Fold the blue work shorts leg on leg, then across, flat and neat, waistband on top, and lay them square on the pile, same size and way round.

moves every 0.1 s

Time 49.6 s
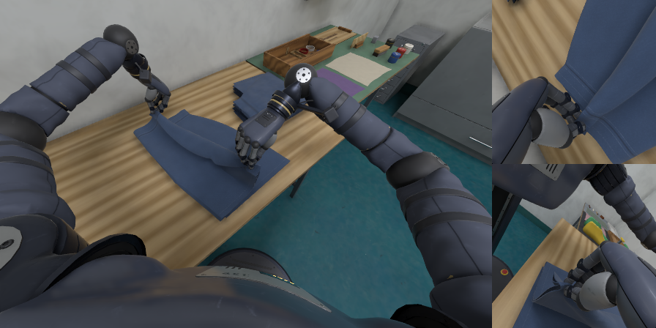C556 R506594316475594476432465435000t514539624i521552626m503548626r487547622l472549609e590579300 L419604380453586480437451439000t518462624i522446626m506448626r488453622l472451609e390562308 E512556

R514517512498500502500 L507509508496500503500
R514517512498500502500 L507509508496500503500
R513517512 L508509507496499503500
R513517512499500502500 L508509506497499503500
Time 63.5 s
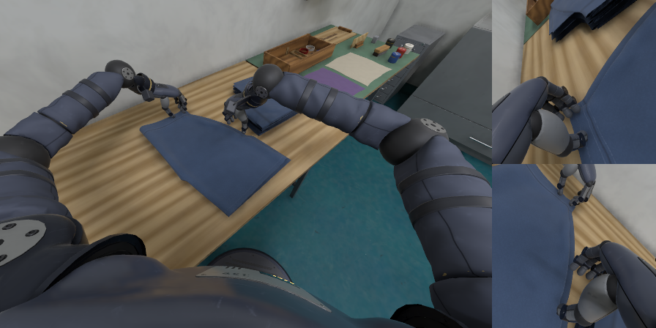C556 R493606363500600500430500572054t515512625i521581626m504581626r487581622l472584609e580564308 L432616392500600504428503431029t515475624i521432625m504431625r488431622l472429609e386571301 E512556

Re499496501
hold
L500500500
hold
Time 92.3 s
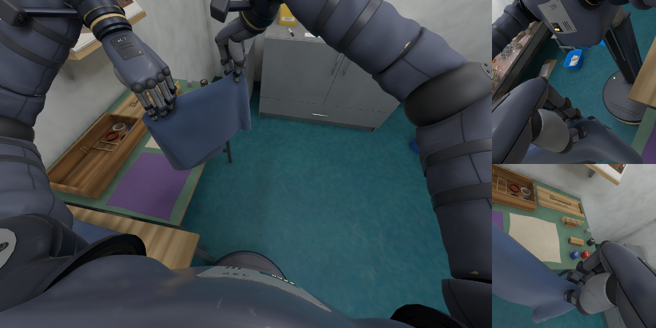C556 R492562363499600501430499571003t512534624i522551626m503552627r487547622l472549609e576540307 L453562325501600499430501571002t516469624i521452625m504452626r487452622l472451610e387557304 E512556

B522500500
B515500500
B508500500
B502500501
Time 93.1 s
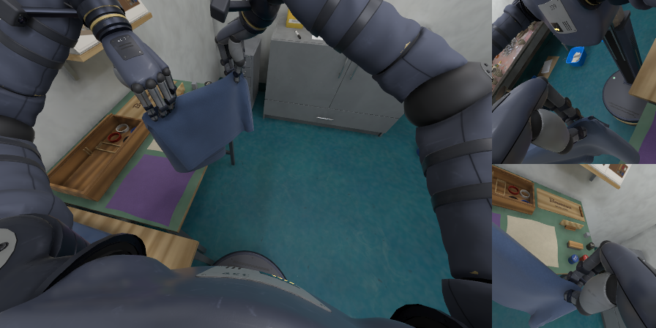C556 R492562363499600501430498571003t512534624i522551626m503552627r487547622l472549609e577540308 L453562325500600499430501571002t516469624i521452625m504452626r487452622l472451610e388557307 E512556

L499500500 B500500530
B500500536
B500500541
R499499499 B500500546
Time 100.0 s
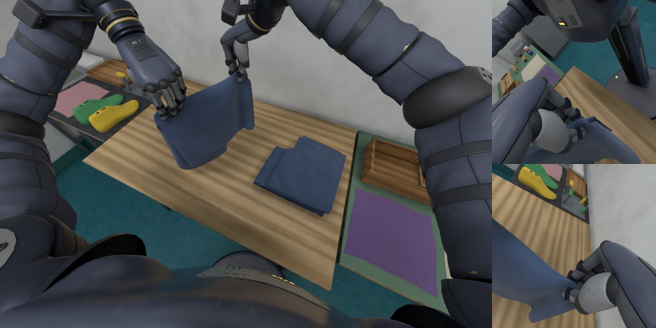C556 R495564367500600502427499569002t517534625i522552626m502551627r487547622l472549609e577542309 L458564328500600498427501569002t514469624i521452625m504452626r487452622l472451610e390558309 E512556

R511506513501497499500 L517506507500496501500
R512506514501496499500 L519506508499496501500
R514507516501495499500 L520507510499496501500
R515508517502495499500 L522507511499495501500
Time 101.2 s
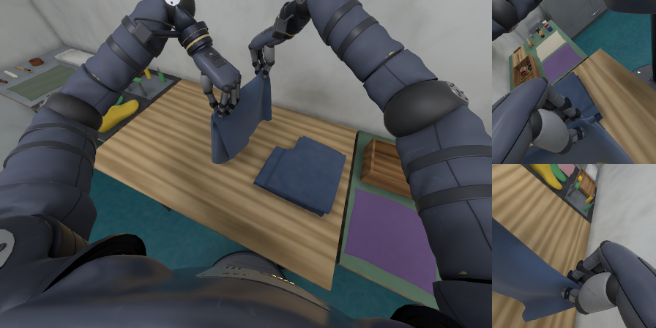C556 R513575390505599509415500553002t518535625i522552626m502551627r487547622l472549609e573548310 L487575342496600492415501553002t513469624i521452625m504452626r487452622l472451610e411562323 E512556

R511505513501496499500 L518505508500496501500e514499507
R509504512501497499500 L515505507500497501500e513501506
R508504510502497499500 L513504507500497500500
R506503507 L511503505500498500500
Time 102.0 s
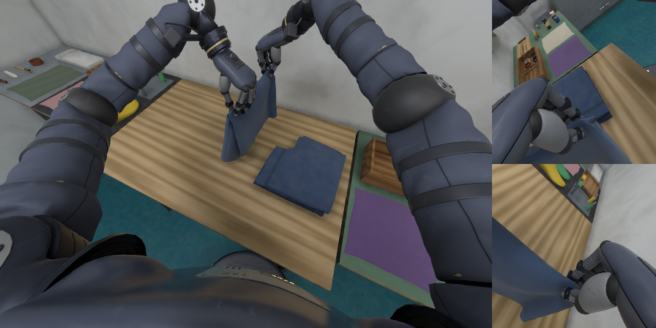C556 R518577396506599511412500547002t518535625i522552626m502551627r487547622l472549609e567546311 L495577346494599491412499547002t513469624i521452625m504452626r487452622l472451610e418562327 E512556

R500499499
hold
hold
hold
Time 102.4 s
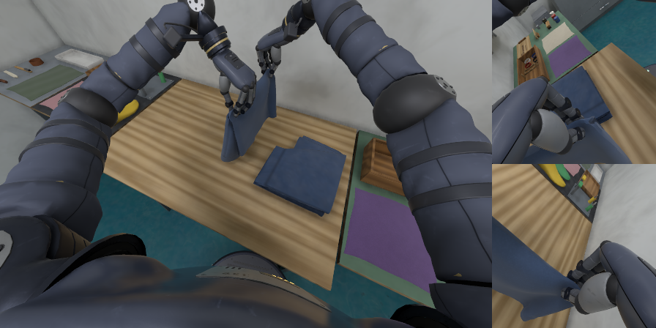C556 R518577396506599511412500547002t518535625i522552626m502551627r487547622l472549609e567546311 L495577346495599491412499547002t513469624i521452625m504452626r487452622l472451610e418562327 E512556

hold
hold
hold
hold
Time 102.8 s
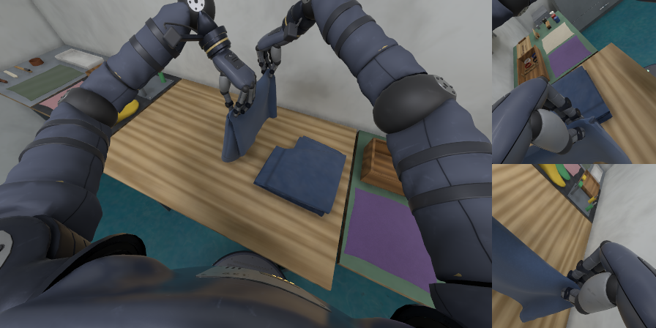C556 R518577396506599511412500547002t518535625i522552626m502551627r487547622l472549609e567546311 L495577346495599491412499547002t513469624i521452625m504452626r487452622l472451610e418562327 E512556

hold
hold
hold
hold
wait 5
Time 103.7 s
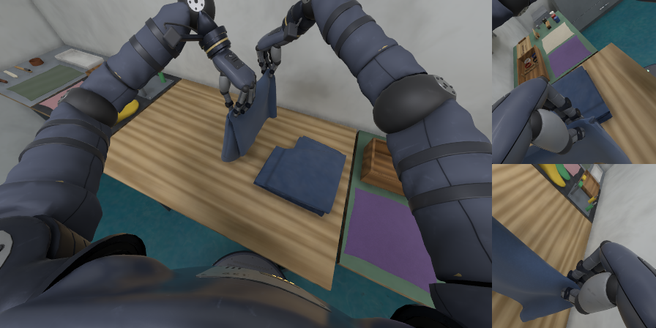C556 R518577396506599511412500547002t518535625i522552626m502551627r487547622l472549609e567546311 L495577346495599491412499547002t513469624i521453625m504452626r487452622l472451610e418562327 E512556

R505506498 L504506497
R509514495501501501500 L509513494
R512517494501501502500 L512516493500500501500
R513516494 L512516493
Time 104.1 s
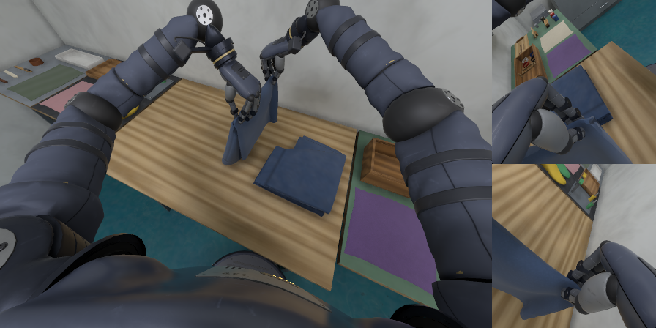C556 R523584394504599512412498548002t518535625i522552626m502551627r487547622l472549609e576552309 L499584344494599491412499547002t513469624i521453625m504452626r487452622l472451610e419565327 E512556

R512516494501500501500 L511516493501500501500
R510517493501500501500 L510517493501500502500
R510516493501500502500 L510517493
R511516494 L511516494501500501500
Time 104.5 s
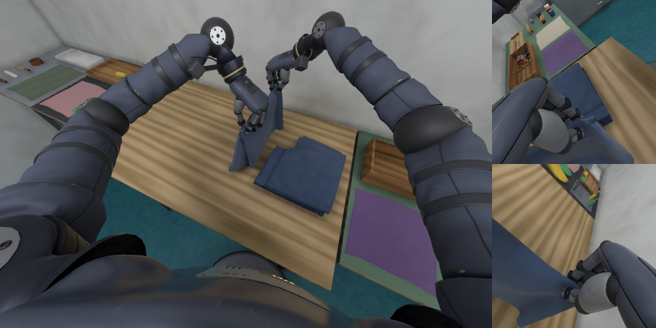C556 R527591392502599513412496548002t518535625i522552626m502551627r487547622l472549609e583557308 L503591342492599492412497548002t513469624i521453625m504452626r487452622l472451610e422568327 E512556

R513515494500500501500 L512515493501500501500
R513512493501499501500 L513513492501500502500
R515509491501499502500e520507491 L515510491
R517507490501500502500 L517507490501500502500
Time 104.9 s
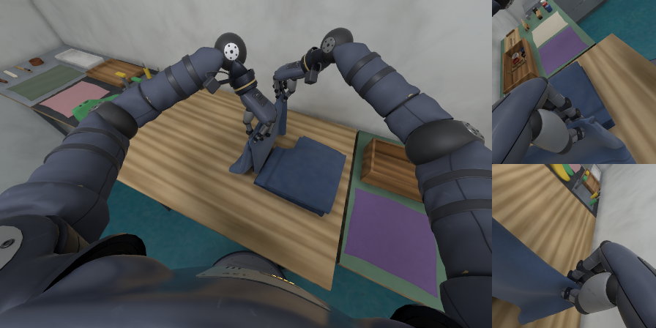C556 R533596388500599514412493548002t518535624i522552626m502551627r487547622l472549609e591562304 L510596339490599494412494548002t513469624i521453625m504452626r487452622l472451610e425571327 E512556

R518506489501500502500 L518505489501500502500
R518505489501500502500 L518505489501500502500
R518505490501500502500 L517506490501500502500
R517506491501500502500 L517506490e513499503
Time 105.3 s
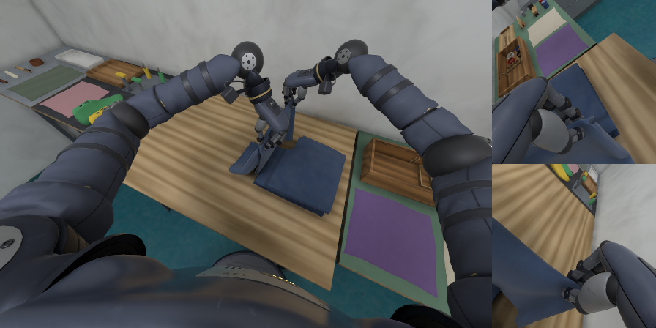C556 R541599384497599516413490547002t518535624i522553626m502551627r487547622l472549609e600566299 L517599334486599495413490548002t513469624i521453625m504452626r487452622l472451610e432571329 E512556

R517507491501500502500 L517507490501499502500
R517508490501500502500 L517508490502499502500
R517508490501500502500 L517508490501500502500
R517508490501500502500 L516508490501500502500
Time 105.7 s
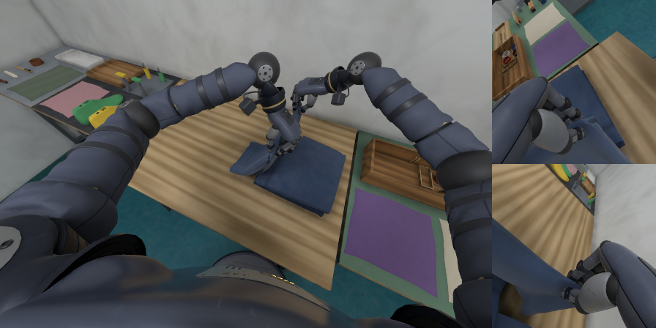C556 R548602380494598517413486547002t518535624i522553626m502551627r487547622l472549609e607569293 L525603330483599497413487547002t513469624i521453625m504452626r487452622l472451610e438571330 E512556

R517508491 L516509490
R517509491501500502500 L516509490501500501500
R516509490501500502500 L517508490501500502500
R516508491501500502500 L516508491501500502500
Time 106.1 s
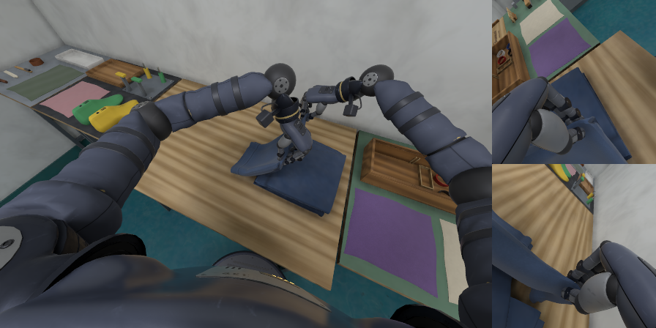C556 R555607376491598519413483547002t518535624i522553626m502551627r487547622l472549609e613573287 L532607326480598498413484547002t513469624i521453625m504452626r487452622l472451610e445573330 E512556

R510504495 L510504494501500501500
R503501498e503498498
hold
L498500500
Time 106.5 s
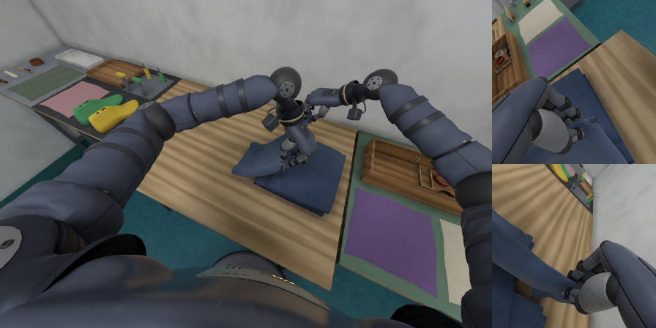C556 R557607375491598519414482547002t518535624i522553626m502551627r487547622l472549609e615574285 L534607326480598499413483547002t513469624i521453625m504452626r487452622l472451610e448573330 E512556

hold
hold
hold
hold
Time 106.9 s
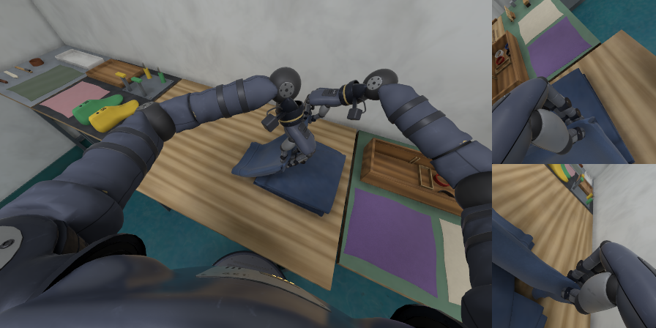C556 R557607375491598519414482547002t518535624i522553626m502551627r487547622l472549609e615574285 L533608326480598499413483547002t513469624i521453625m504452626r487452622l472451610e447573330 E512556

hold
hold
R502500499 L501500499
R508505496501499501500 L507505496501500501500
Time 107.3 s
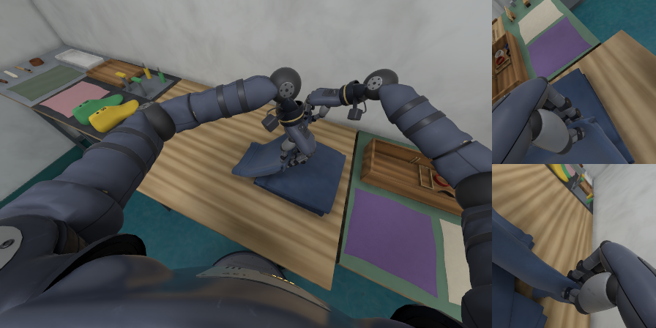C556 R558608375490598519414482547002t518535624i522553626m502551627r487547622l472549609e615574285 L534608325480598499413483547002t513469624i521453625m504452626r487452622l472451610e448573330 E512556

R514509493501499502500 L514511492501500502500
R517512491501500502500 L518513490501500503500
R518512490501500502500 L518512490502500503500
R517512490501500502500 L517512490502500502500
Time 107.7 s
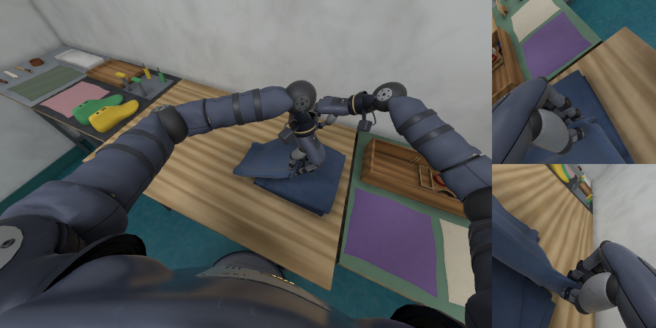C556 R565613371487597521414479546002t518535624i522553626m502551627r487547622l472549609e618577279 L541613322476597501414478547002t513469624i521453625m504452626r487452622l472451610e455574330 E512556

R517511491502500502500 L516512490501500502500
R517511490502500503500 L516512490501500502500
R517511490501500503500 L517512490502500502500
R517511490501500502500 L518511490502499502500e519500496
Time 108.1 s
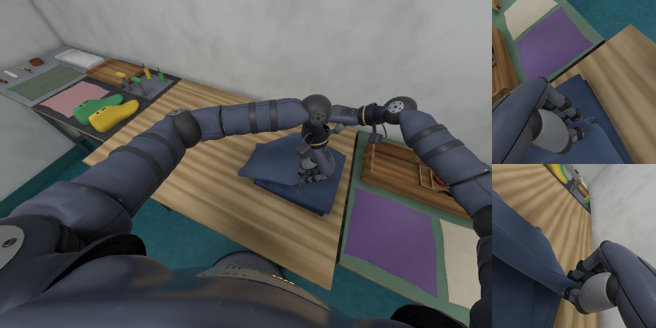C556 R572618367483596523415474546002t518535624i522553626m502551627r487547622l472549609e622580273 L548619318472596503415474546002t513469624i521453625m504452626r487452622l472451610e463576328 E512556

R517511491501499502500 L517511490501499502500e520498496
R518511491502499503500 L517510490501500502500e521499495
R517511490502500503500 L517511490502500503500e521496495
R518511490501501502500 L517511489502500503500e521490496
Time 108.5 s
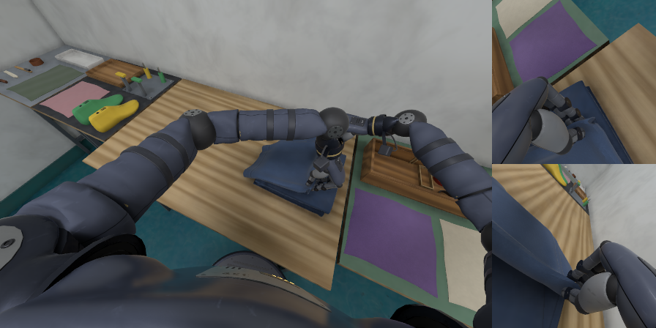C556 R580623363480595525416470545002t518535624i522553626m502551627r487547622l472549609e625583266 L556624314468595505416470545002t513469624i521453625m504452626r487452622l472451610e472575326 E512556

R518510490501500502500 L518510489501500502500e520492495
R518511490502500503500 L517510490501500502500
R516510491 L516510491502500502500
R510506495501500501500 L510506494
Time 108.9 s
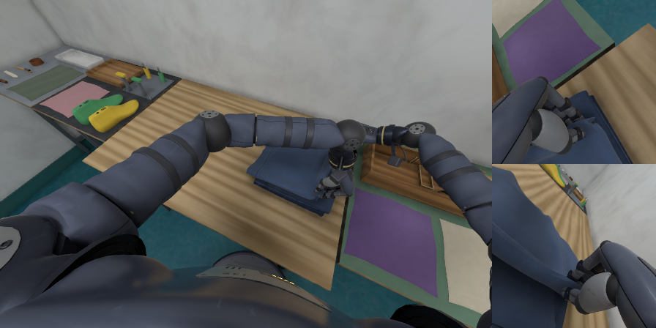C556 R587627360476593527417466545002t518535624i522553626m502551627r487547622l472549609e626585261 L563628310465593507417466545002t513469624i521453625m504452626r487452622l472451610e482573323 E512556

L503502497
hold
R499499500
hold
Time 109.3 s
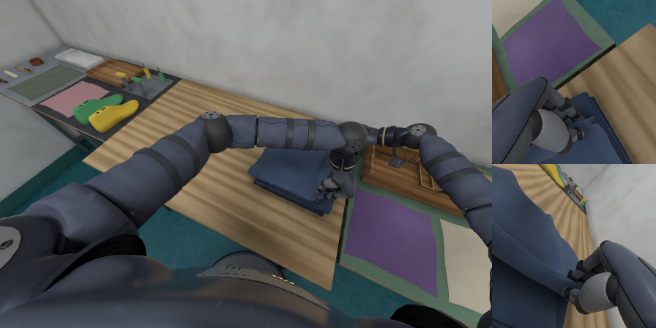C556 R587627359476593527417466544002t518535624i522553626m502551627r487547622l472549609e627586260 L563629310465594507417466545002t513469624i521453625m504452626r487452622l472451610e483573322 E512556

hold
hold
hold
R501502499499500501500 L501501499501500501500
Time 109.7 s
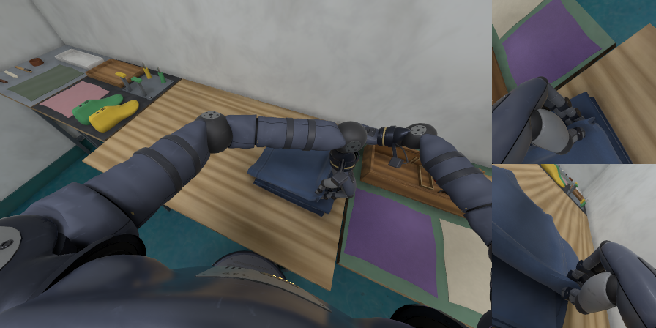C556 R587628359476593527417466544002t518535624i522553626m502551627r487547622l472549609e627586260 L563629310465594507417466545002t513469624i521453625m504452626r487452622l472451610e483573323 E512556

R503504497499500502500 L504504497
R506506495499499503500 L506506495502501500500
R508506494e501500497 L507506494503501500500
R508506495500500502500e502500497 L507506494504501500500
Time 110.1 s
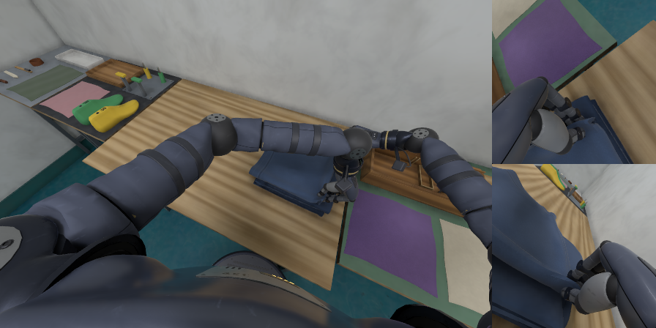C556 R590630357473593526418464544002t518535624i522553626m502551627r487547622l472549609e627587259 L566631308464593511418463544002t513469624i521453625m504452626r487452622l472451610e485574321 E512556

R508507495500500502500e501501497 L508506494503501500500
R508508494500499502500 L508506494503501500500
R508507495500499502500 L508507494503501500500
R508506495499500502500 L507505494503501500500
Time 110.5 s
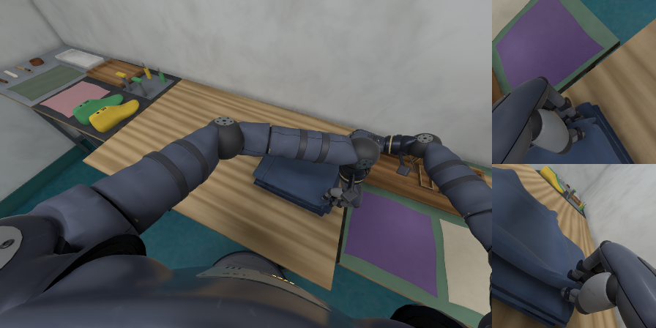C556 R593632356469591526419460543003t518535624i522554627m502551627r487547622l472549609e627587258 L569634306464592516419461544003t513469624i521452625m504452626r487452622l472451610e490574319 E512556

R507505495499500502500 L507503495502501500500
R507505496 L506503496502501500500
R506505497499499500500 L505502497
hold
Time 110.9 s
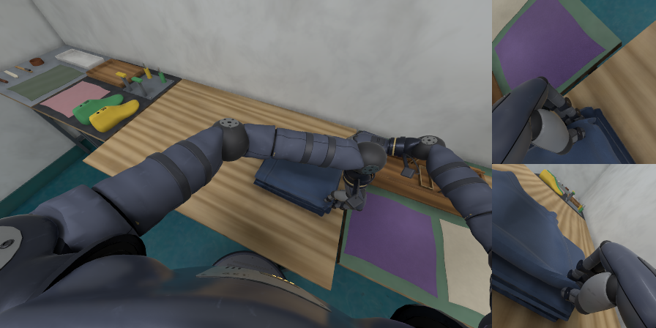C556 R595632355467591525420459543003t518535624i522554627m502551627r487547622l472549609e627588258 L571634305464591519420459543003t513469624i521452625m504452626r487452622l472451610e492574318 E512556

R502504499 L502502499500500500500
hold
hold
R503502498498500498500t502539481i496473487m503485492 L502498499498500499500t506462483m501512493l500499500
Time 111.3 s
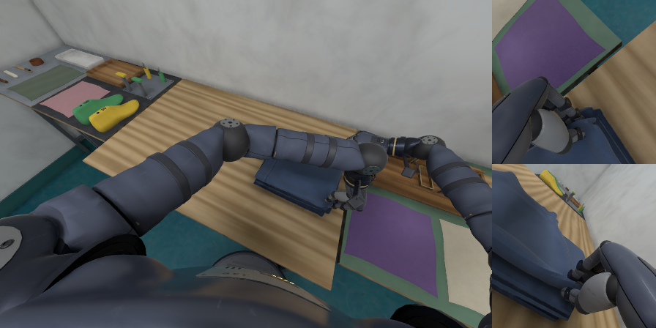C556 R595632354467591525420459543003t518535624i522554627m502551627r487547622l472549609e627588258 L571634305464591519420459543003t513469624i521452625m504452626r487452622l472451610e493573317 E512556

R504500498497500497500t501528488i498482492m502493494r500506500l499506501 L502496499498500497500t505471489i499512494m501504496r500496501l499495500
R504500498496500496500t498506497i499501498m501508498r500513501l498516501 L502497499497500495500t502491497i500491501m499488500r500486501l498484501
R503500498495500494500t497489500i501514500m501516498r499521500l500523500 L501498500496500494500t501506501i499480501m499481499r500477501l500477500
R503499499495500495500t498486500i503516499m501514499r501514500l501516499 L501498499497500494500t501509500i497480500r501484499l501483500
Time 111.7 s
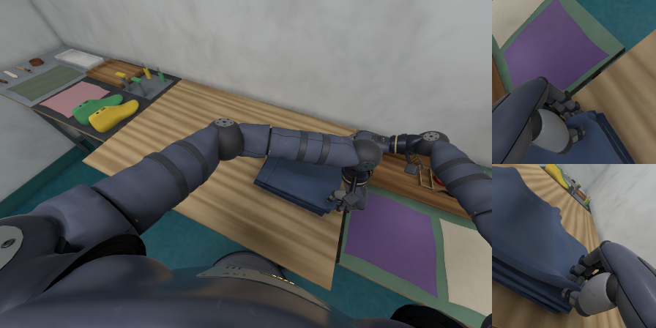C556 R596632353473594519417467545017t516531624i520562626m503563625r487563622l471568610e628585258 L572633304471594515417467545018t515470624i522438626m504437626r487434623l471432610e489575318 E512556

R502499499496500496500t498486500i502515498m501513499r501508499 L501499499498500495500t501512501i497483498m500488499l502492499
R501499500497499496500t499494500i501506499m501506500r501505499l501503499 L500499500497500495500t500506500i498493499m500495500r500498499l501497499
R501499499496499495500t500499500i501500500m500502500 L500498501496500495500t500501500i499499500
R502499499496500495500 L500498501497500495500
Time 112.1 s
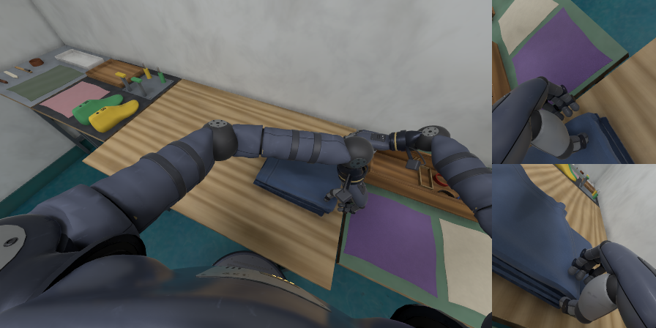C556 R597632353479597514415475546034t515522624i522571625m504571625r488570621l472573609e628583260 L572632304478597511415476546034t515478624i520429625m504429625r487430622l472427609e486577320 E512556

R503498499497500496500t500502500i499498500 L500499499498500496500
R502499498496499496500 L501499499498500495500
R502498499495499495500 L501498500497500495500
R501498499496500496500 L500498500497500495500
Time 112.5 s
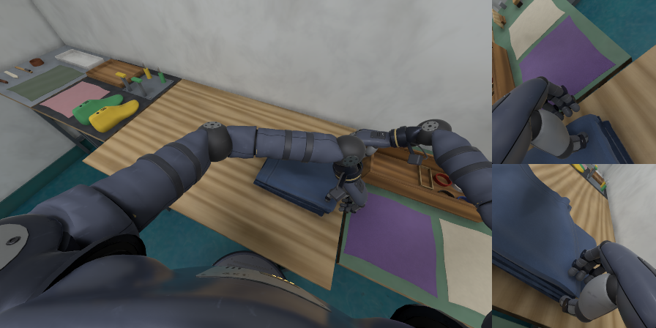C556 R599631352486599508413484547032t515524624i521570625m504570625r488571621l472573609e628581262 L573632304485599508413483547033t515477624i520429625m504429625r487429622l472427609e482579321 E512556

R501498499497500497500 L499498500498500496500
hold
hold
hold
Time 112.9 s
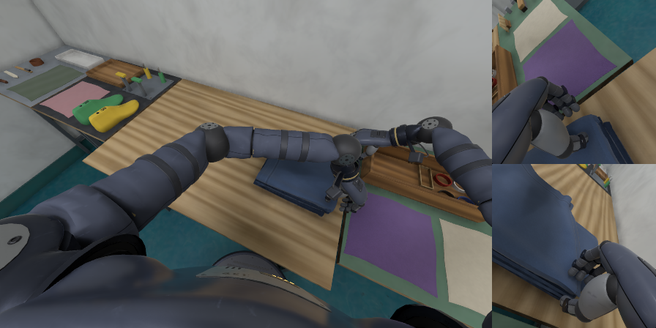C556 R599631352488599506413487547032t515524624i521570625m504570625r488571621l472573609e628580262 L573631304488599506413486547033t515477624i520429625m504429625r487429622l472427609e480580321 E512556

hold
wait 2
R499500501 L499500500
R498500501
hold
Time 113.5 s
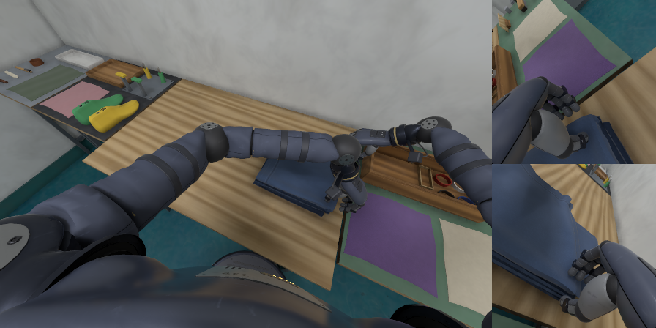C556 R599631352488599506413487547032t515524624i521570625m504570625r488571621l472573609e628580263 L573631304488599506413486547033t515477624i520429625m504429625r487429622l472427609e480580321 E512556

hold
R500500500
hold
R500498500t500491500i500509500m500509500r500509500l500509500 L499496501t500509500i501491500m500491500r500491500l500491500
R500494500t500482500i500518500m500517500r500514501l500517500 L498489502t500517500i501483500m500483500r501486500l500483500
R500491500t500476500i500524500m500520501r500521500l500519498 L497483502t500524500i500476500m500478500r500479500l500479497
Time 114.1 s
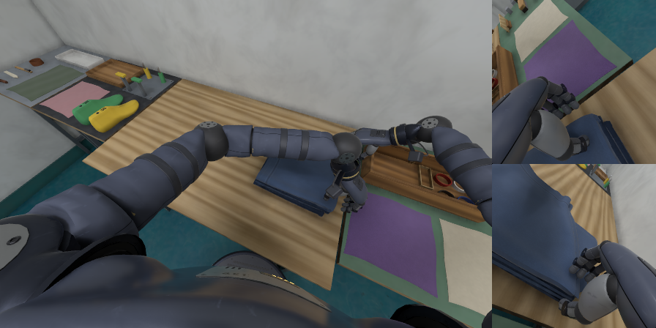C556 R599630352488599506413487547049t515515624i521579625m504579625r488579622l472582609e628580263 L572629304488599507413486547050t515485624i521421625m504421626r487421622l472417610e480579322 E512556

R500489499t501477500i500523500m500524500r500523500l501518495 L496480501499500500500t500523500i500476500m500476500r500477500l500482494e497485507
R500488499t501481499i500516500m500520500r500518500l500513495 L494479503t500519499m500481500r500482499l500487494e493478510
R500488500i500508498l500509495 L490481506499500499500i500492498r500489499e488480511
R499487500t500495499i500504499r500507499l500505497 L484483508499499498500t500505499i500497499r500493499l499493496
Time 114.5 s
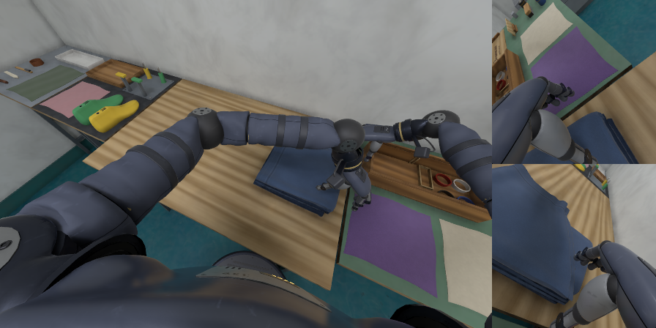C556 R599625352488599506413487547096t516489624i521603625m504605626r488603622l472601604e629578262 L570621305489599506413487547096t515511623i521397625m504395626r487397622l472398604e477572326 E512556

R499486500 L478486511499499498500r500496500
R500485499500501499500l499503498 L474488514499499497500
R501485496499501498500r500501500 L473488515498499497500l500498499
R502485493499501498500 L472487515498499497500
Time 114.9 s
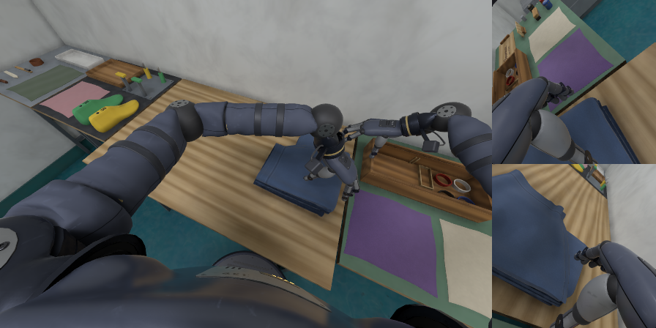C556 R599619351489599505413488548096t515488623i521604625m504606626r488607621l473601604e631576262 L559615311493600504412492546096t515512623i521394624m504394626r487393621l472398603e464571329 E512556

R503485492499501497500 L471486515498499497500
R503485491498501497500 L470487516498499497500
R502484491498501497500e506488494 L469486517498499496500
R502484491498502496500 L468488517498499497500
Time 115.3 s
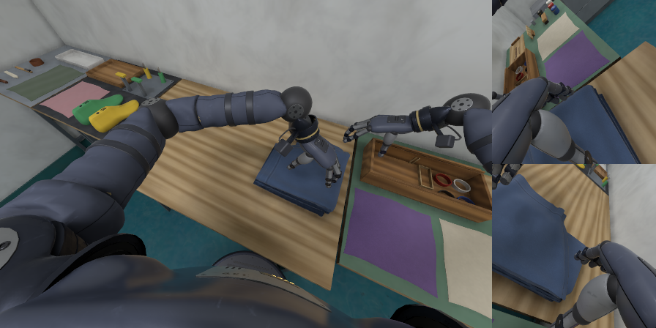C556 R600612347494600503413493550096t515488623i521604625m504606626r488607621l473601604e633571259 L546609318499600501411499545096t515512623i521394624m504394626r487393622l472396602e448571331 E512556

R503483491498502496500 L467492518498499499500
R503484490498501497500 L467495519499498500500
R504484490498501497500 L467497520500498500500
R505486489499502498500 L467498520500498500500
